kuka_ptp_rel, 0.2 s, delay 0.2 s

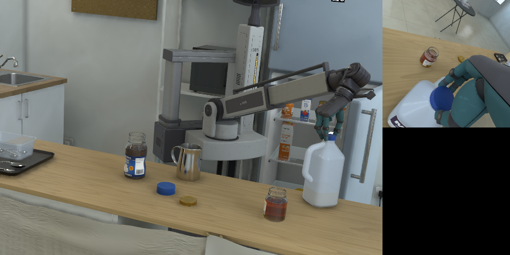R joints -8 112 290 -38 -110 83, 780 -9 242, 3 3 -100, 2 -100 -3, 33, tips 10 18 121, 26 67 123, 5 67 122, -8 29 65, -17 31 57. Torso joints 508. Camera 2077 -1174 670, -87 43 -25, 43 90 8

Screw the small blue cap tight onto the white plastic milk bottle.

PTP_REL {A1 0.02, A2 0.10, A3 1.1, A4 -0.05, A5 -0.36, A6 -0.30}
GRIP(36.0)
SET_middle({middle_x -0.1, middle_y 1.0, middle_z 0.1})
SET_ring({ring_x -0.4, ring_y -0.1, ring_z -1.0})
